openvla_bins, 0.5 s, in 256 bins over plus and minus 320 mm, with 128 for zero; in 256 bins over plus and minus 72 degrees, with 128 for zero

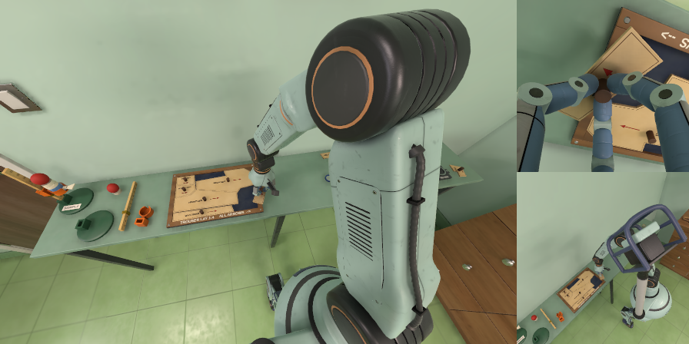R 12 71 710, 0 57 82, -100 -1 0, 11, tips 0 -13 146, 11 7 147, -12 7 146. Base. Camera 713, 0 -57 -82

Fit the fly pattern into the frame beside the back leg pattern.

113 133 140 128 108 99 0 128 128 128 128 128 128 128 128 128 128 128 128
